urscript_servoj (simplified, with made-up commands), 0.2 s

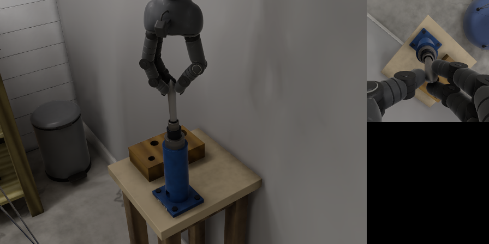R joints 140 46 -126 121 -75 31 18, 620 -283 1064, -4 1 -100, -78 63 4, 3, tips 0 -14 176, 15 14 178, -15 9 178. Torso joints 586. Camera 396 -968 1459, 28 78 -56, 94 -35 -3
servoj([2.4409, 0.7943, -2.2069, 2.1205, -1.3124, 0.5436, 0.3064])
rq_move(251)
set_thumb([0.000, -0.014, 0.176])
set_index([0.015, 0.014, 0.178])
set_middle([-0.015, 0.009, 0.178])
set_torso([0.586])

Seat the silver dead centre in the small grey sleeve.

servoj([2.4140, 0.7967, -2.2135, 2.1333, -1.2950, 0.5116, 0.2246])
rq_move(255)
set_thumb([0.000, -0.004, 0.172])
set_index([0.015, 0.004, 0.174])
set_middle([-0.015, 0.004, 0.176])
